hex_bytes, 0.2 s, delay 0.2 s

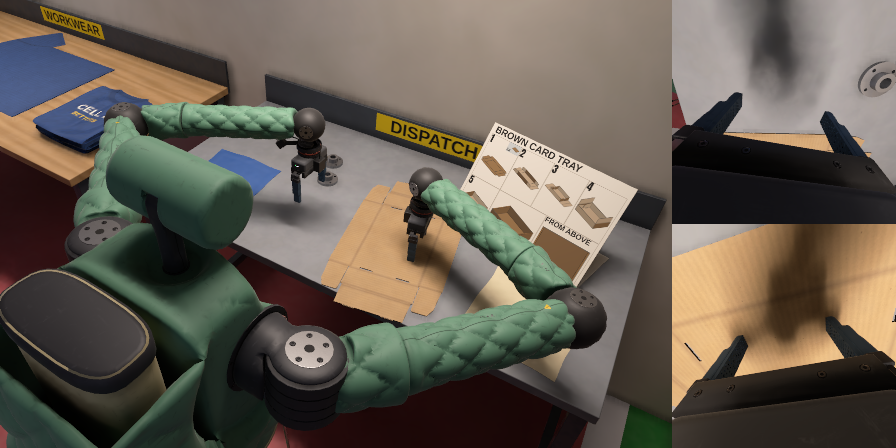R 249 1039 1119, 0 100 0, -38 0 -92, 110. L -58 950 1257, 0 100 0, 55 0 83, 110. Base. Camera 1054, 1 65 76, 100 -2 0

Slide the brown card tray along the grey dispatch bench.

71086F7F28047EC886000800800800800800800000800800800
